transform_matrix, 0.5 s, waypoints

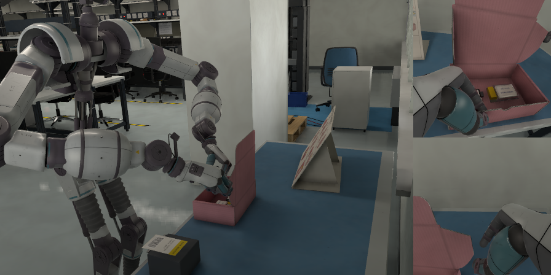R 672 -181 174, 13 59 -79, 99 -11 8, 12, tips 22 35 153, 23 82 154, 9 54 92. L 513 76 66, -7 -63 -77, -99 -6 14, 0, tips 22 -51 152, 25 -69 154, 9 -55 79. Base. Camera 1155 -1194 714, -44 85 -30, 90 44 -6
right matrix: 0.042 0.991 0.126 0.672 0.797 -0.109 0.594 -0.181 0.603 0.076 -0.794 0.174; gripper: 0.012; thumb: 0.022 0.035 0.153; index: 0.023 0.082 0.154; middle: 0.009 0.054 0.092
left matrix: 0.137 -0.988 -0.073 0.513 -0.775 -0.061 -0.629 0.076 0.617 0.142 -0.774 0.066; gripper: 0.000; thumb: 0.022 -0.051 0.152; index: 0.025 -0.069 0.154; middle: 0.009 -0.055 0.079
base: 0.000 0.000 0.000

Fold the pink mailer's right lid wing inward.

right matrix: 0.040 0.994 0.104 0.676 0.798 -0.094 0.595 -0.142 0.601 0.059 -0.797 0.156; gripper: 0.015; thumb: 0.022 0.033 0.153; index: 0.023 0.083 0.155; middle: 0.009 0.054 0.093
left matrix: 0.137 -0.988 -0.075 0.513 -0.776 -0.061 -0.628 0.075 0.616 0.144 -0.774 0.054; thumb: 0.024 -0.072 0.143; index: 0.028 -0.050 0.146; middle: 0.009 -0.055 0.078
